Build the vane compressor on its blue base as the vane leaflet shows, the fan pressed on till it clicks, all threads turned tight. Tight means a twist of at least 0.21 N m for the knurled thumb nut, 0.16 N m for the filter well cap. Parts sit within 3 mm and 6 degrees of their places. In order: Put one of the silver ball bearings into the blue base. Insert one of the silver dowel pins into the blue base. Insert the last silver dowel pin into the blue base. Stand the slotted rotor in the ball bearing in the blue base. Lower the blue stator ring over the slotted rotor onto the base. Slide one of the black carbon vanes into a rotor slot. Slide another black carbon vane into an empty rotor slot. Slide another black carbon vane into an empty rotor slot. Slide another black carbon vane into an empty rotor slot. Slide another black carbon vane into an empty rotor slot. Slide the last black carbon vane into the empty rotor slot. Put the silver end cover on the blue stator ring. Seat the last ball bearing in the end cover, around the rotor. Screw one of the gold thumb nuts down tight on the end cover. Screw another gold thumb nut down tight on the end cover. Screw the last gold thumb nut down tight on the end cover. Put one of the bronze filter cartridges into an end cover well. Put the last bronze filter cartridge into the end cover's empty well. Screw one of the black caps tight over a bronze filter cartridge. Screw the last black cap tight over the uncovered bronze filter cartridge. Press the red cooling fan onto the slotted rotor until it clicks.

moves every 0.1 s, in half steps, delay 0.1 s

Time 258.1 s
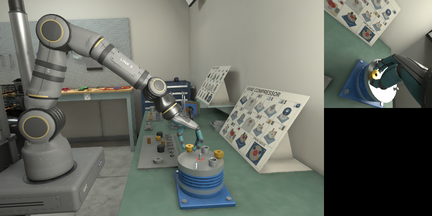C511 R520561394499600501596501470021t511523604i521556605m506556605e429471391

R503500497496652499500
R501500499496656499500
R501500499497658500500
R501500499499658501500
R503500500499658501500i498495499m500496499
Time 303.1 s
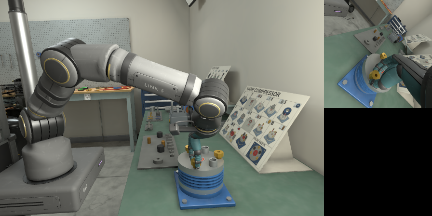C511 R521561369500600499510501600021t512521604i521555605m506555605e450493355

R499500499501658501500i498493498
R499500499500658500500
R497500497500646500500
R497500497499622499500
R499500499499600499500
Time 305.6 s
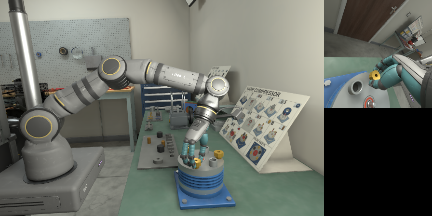C511 R521561369500600500423500437024t512520605i520556606m504556605e464500401

R500498500500414500500t501497500i500503500m500503500
R499500499500376500500t501495500i500506500m500506500
R499498499500352500500t501497500
R499498499500344500500m501504500
R500498500500342500500
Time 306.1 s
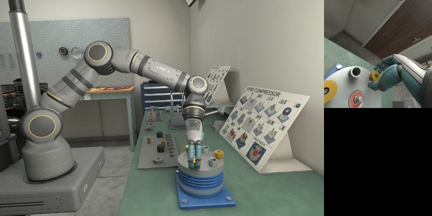C511 R521561368500600501471501404033t513516605i520562606m504562605e453488405

R500500503500342500500
R499502504500342500500
R499500504501356499500
R499498501500380497500
R501496499500402497500
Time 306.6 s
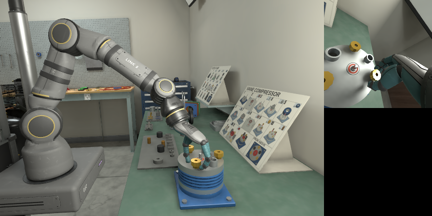C511 R521562369498600501573502432035t513515605i520563606m505563605e434473394

R500498497500416497500
R501498496501420499500
R501498496501422499500
R503496497501420499500
R504496498501418499500
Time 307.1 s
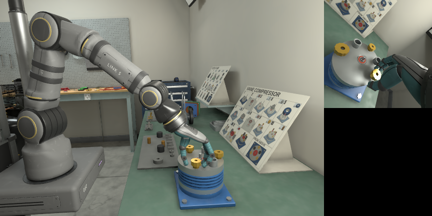C511 R521562369498600499600502494035t513515605i520563606m505563605e430472381

R504496498503404497500
R504496501503380497500e530538407
R503496500504358498500
R503496500504346498500
R501498496503344500500
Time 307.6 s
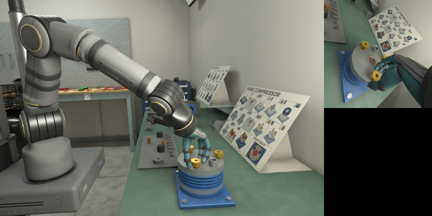C511 R521561369499600498574502568035t513515605i520563606m505563605e435477365

R501500496503344500500t500502500i500498500
R500500497501344501500t500506500i500494500m500495500
R498502496500344500500t500506500
R497502497501376501500t500506500i500494500
R497502497500424503500t499500500i500494500m500495500
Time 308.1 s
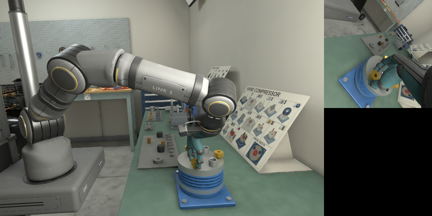C511 R521561369501600500471501596026t513520605i520558606m505559605e453496355

R499500499t500499500i500494500
R499500499499490501500i500499499m500495500
Rt500506499i500497499m500500499
Rt500512497i499495498m500498499
R501500499500512500500t501516496i499492498m500496498
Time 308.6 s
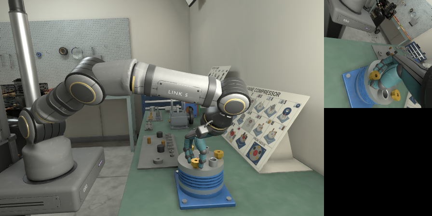C511 R521561369500600500450500587024t513520605i520556606m505556605e460503358

R501500499500554500500t501513497
R500498500500602500500
R500498500500638500500t501511497
R500498500500652500500t501513497i498491498m499494498
R500498500500658500500
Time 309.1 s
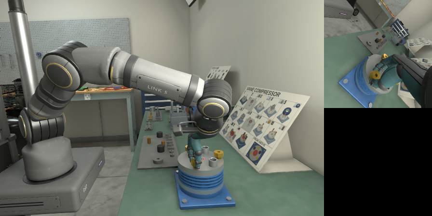C511 R521561369500600499503501600022t513522604i521555606m506556605e451495354

R500500500500658500500
R501500499500658500500t502514496
R500500497500650500500
R498500496500628500500
R500500497499606499500
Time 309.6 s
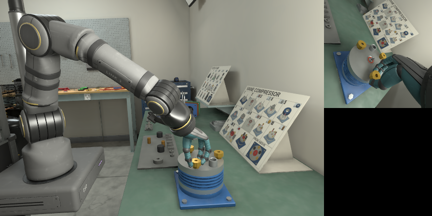C511 R521561369499600500591501541021t512522604i520555606m505556605e433476366

R500500497499588499500
R500500497499582499500
R499500499500578500500
R500500500500578500500
R500500500499576501500
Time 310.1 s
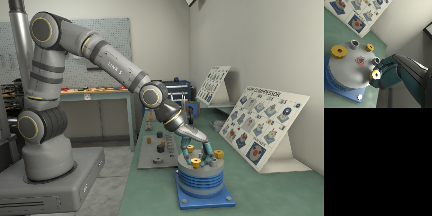C511 R521561369499600501598501478021t513523604i520556606m505556605e430472382

R500500497496584502500
R500500497496608502500
R501500496496632502500
R501500496496650502500
R500500497494656503500
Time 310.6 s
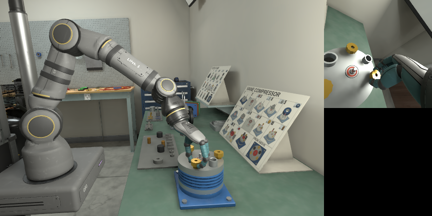C511 R521561369500600503557502418021t513522604i520556606m505556605e435474394

R500500497496656504500
R500500500497656503500
R500500500499656501500
R499500501499642501500
R499500501500600503500
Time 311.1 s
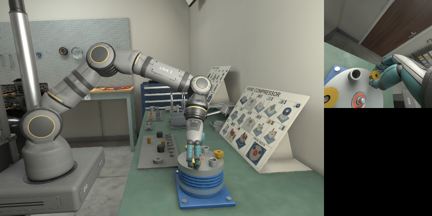C511 R521561369501600501451501413021t512521604i520555606m505555605e455489404

R500500500500558503500t501509498i499495498m501497499
R500500500501526501500t500502500i500499500m500499500
Rt500499500i500501500m500501500
R500498500500496500500t500498500i500501500m499501500
R500500500500472500500t501498500i500502500m500502500
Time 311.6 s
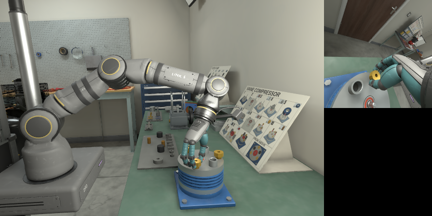C511 R521561369501600500423501436023t512520604i520556606m505556605e464499400

R500500500500428500500t501498500i500502500m500503500
R499500499500386500500t500495500i499508500m500506500
R499498499500358500500t500497500m500505500
R499498499500346500500i500505499
R500498500500342500500i500501499m501501500
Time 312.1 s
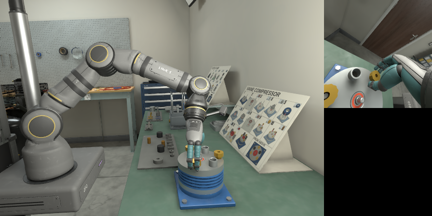C511 R521561368500600501475501403034t512516604i520564606m505562605e454489404

R499500501500342500500
R500500503500342500500
R499500501501350499500
R499498501500372497500
R500498500500396497500
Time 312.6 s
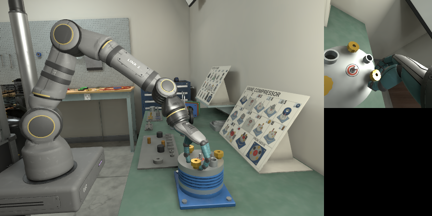C511 R521562369498600501569502427035t512516604i520563605m506563605e435474395

R501498499500412497500
R501498496500420497500
R503496494500422497500
R503496497500420497500
R504496498501420499500
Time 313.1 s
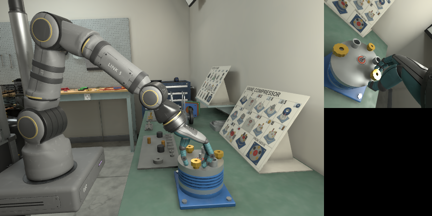C511 R521562369499600499600501491035t512516604i520563605m506563605e430472382

R503496500503410500500
R503496500504388498500
R503496500504364498500
R504496498504350498500m500501500
R503496497503344497500
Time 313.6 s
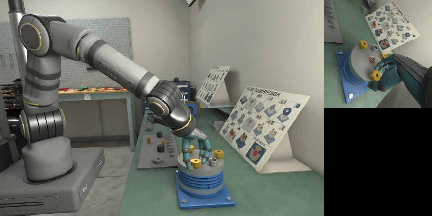C511 R521561369499600499578502563035t512516604i520564605m506562605e434476366

R501498496501342499500
R498500496503342500500t500505500i500496500m500496500
R498502496501344501500
R498502496500364503500t500505500i500496500m500496500
R500502497499410501500t500504500i500496500m500496500
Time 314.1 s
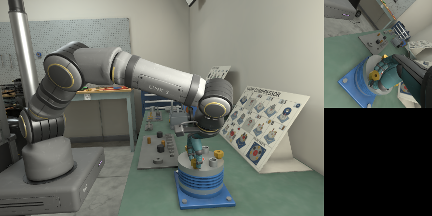C511 R521561369501600500478500597028t512519604i520560605m505560605e452495355

R499502499499454501500t500504500i500496500m500496500
R499500499t500499500i500496500m500496500
Rt500501500i500501500m499500500
Rt501507498i500499499m500498499
R501500499500504500500t501514497i500497499m500496498
R500500500500540500500t502522493i499490498m500491497
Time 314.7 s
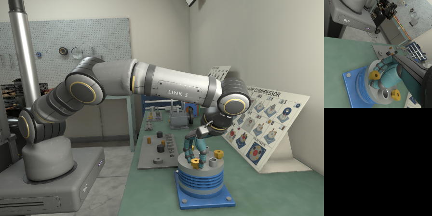C511 R521561369501600500450501587025t513520605i520558605m505557605e460503358

R500500500500590500500t502523492i499490497m500489496
R499498501500630500500t502523492i498489497m499488496
R499498501501650501500t503525490i498488496m499487495
R499498501501656501500t503529488i498487496m499486494
R500500500501658501500t504532485i498485495m500485493
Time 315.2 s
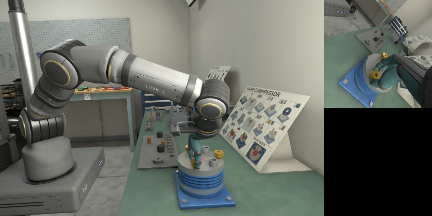C511 R521561369500600499508501600020t513523604i520556605m505556605e448491355

R500500500500656500500t504533485
R500500500500654500500
R500500500499636499500
R500500500499614499500
R500500500499592499500
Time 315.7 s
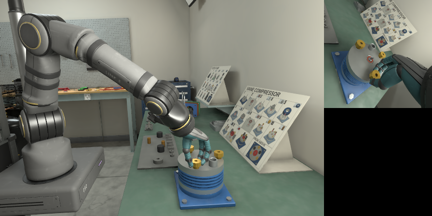C511 R521561369499600500593501538020t512523604i521555605m506556605e432475369

R500500500500582500500
R500500500500578500500
R501500501500576500500
R501500501500576500500
R501500499497578500500
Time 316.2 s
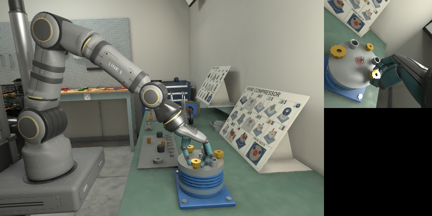C511 R521561369499600501597501476019t512524604i521556605m506556605e431472384

R501502499496596502500
R501500499496622502500
R503500497496644502500
R503500497496654502500
R501500496496656502500
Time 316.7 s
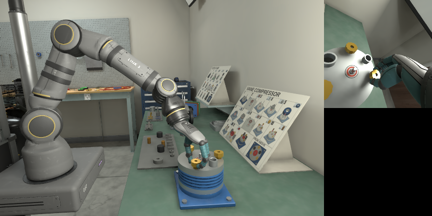C511 R521561369500600502556502417019t512524604i521556605m506556604e437475397

R500500497497656503500t506532485i497485495
R500500497499656501500
R500500497500654503500
R499500499500620503500
R499500499500576503500t505529488i498487496m499487495
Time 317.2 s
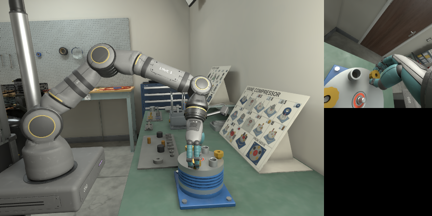C511 R521561369502600501449502414020t513523604i520555605m506555604e457492404

R499500499500536503500t502513496i499495498m500494498
R499500499500516503500t500499500i500501500m500501500
R500500497500502503500t500499500
R500500497500488503500t500499500i500502500m500502500
R501500499500448500500t500499500i500502500m500502500
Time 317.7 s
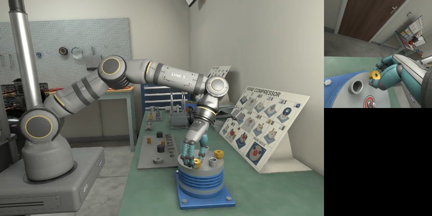C511 R521561369501600500423501436024t512520604i521556605m506557605e464500401

R500500500500406500500t500496500i500505500m500505500
R499498501500372500500t500494499i500506500m500506500
R499498501500356500500t500495500m500504501
R500498500500350500500t500498500
R500500500500348500500
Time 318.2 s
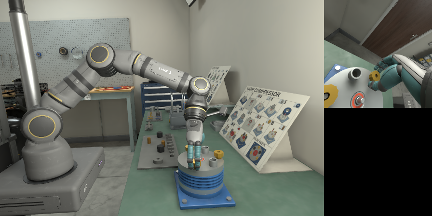C511 R521562368500600501464501407033t512516604i521562605m506562605e452488405

R499500501500348500500
R499500504500350500500
R499500504501368499500i499500501
R499498501500390497500
R500498500500408497500
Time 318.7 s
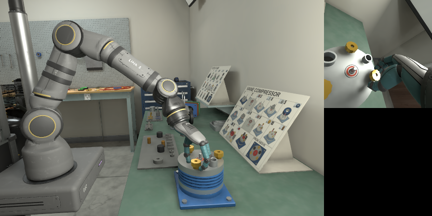C511 R521562369498600501572502430036t512515604i520563605m506563606e435474395

R501498499500416497500
R503498497500420500500
R504496496501422499500
R503496497501422499500
R503496500501416499500
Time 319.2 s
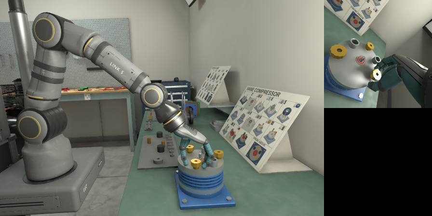C511 R521562369498600499599502485036t512515604i520563606m506563606e431472382

R503496500501394499500
R504494501503372497500
R506494500506356497500
R506494500506352497500m500501500
R501498499504350498500
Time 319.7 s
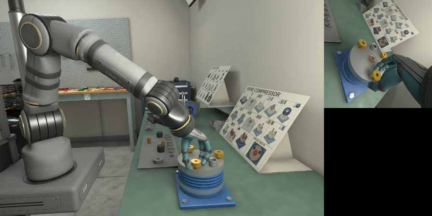C511 R521562369499600498582502558035t512515604i520563606m506562606e434477365

R500498497503350500500t500504500i500495500m500495500
R500500497501350501500t500505500i500494500
R500500497501366501500i500494500m500494500
R500502497500408503500t500504500i500494500m500494500
Rt500504500i500494500m500494500
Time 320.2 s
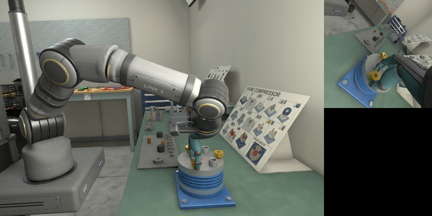C511 R521561369501600499499501600028t512518604i520559606m506559606e452495355

R499500499499484501500t500504500i500498499m500499499
Rt500503500i500496499m500498499
Rt502516496i499490497m499492496
Rt503527490i498484495m499485494
Rt504533485i497481493m499482492
R499498499500502500500
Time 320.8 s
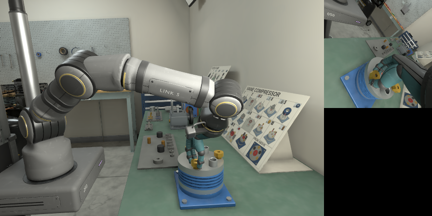C511 R521562369500600499469501595020t512522604i520555606m505555605e456500356

R499498499500534500500t504532485i497481493m500482492
R500498500500580500500
R500498500500620500500
R499498499500640500500
R499498499500648500500
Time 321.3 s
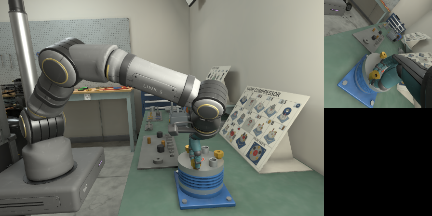C511 R521562369500600499512501599020t511522604i520554605m508554605e450493355

R499500499500650500500t506534485
R497500497500650500500
R497500497500648500500
R497500497500632500500
R497500497499610499500t508534485
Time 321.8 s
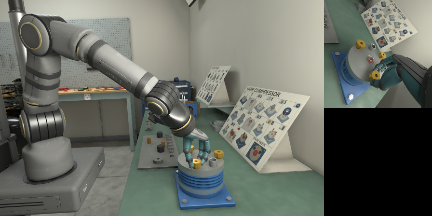C511 R521562369499600499588501547020t510522604i520553605m508555605e433476367

R497500497499590499500
R496502499500580500500
R497502500500578500500
R497502500500578500500
R497500500500578500500t507534484
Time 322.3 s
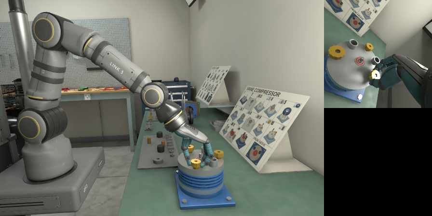C511 R521562369499600500597501475020t512522604i520554606m508555605e431472383

R497500500499582499500
R499500501497602500500
R499500501497620500500
R500500503497618500500
R500500503497604500500
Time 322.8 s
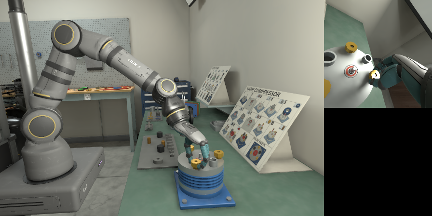C511 R521562368499600501559501419020t514522604i521554606m508554605e435474396

R501500501497588500500
R501500501500578500500
R501500501500554500500
R501500501500530500500
Rt508533485m496481491
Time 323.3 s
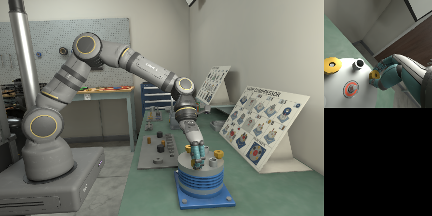C511 R521562369500600500506500400020t512522604i521554606m508555606e445482404

hold
hold
Rm501484492
R500500500500514500500
R500500500500534500500
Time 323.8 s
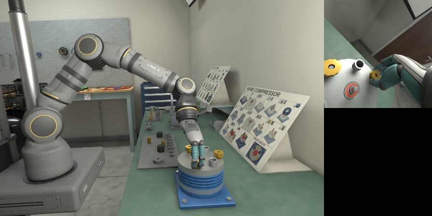C511 R521562369500600500504500400019t512522604i521554606m504553605e446482404

R501500499500556500500
R503500500500566500500
R503500500500560500500
hold
Rt512533484m498482491
